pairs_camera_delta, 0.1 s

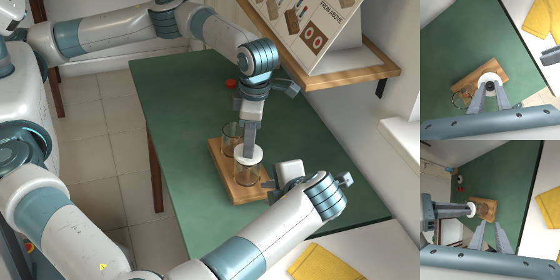R 129 116 1049, -20 8 98, 19 98 -4, 26. L 95 21 1175, -2 75 66, -16 65 -74, 25. Base. Camera 1720, 1 -75 -66

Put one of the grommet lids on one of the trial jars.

R: position x=+0 y=+0 z=+0 | L: position x=+0 y=+3 z=+4 grip=-24 | base forward=+0 left=+0 turn_left=+0.0
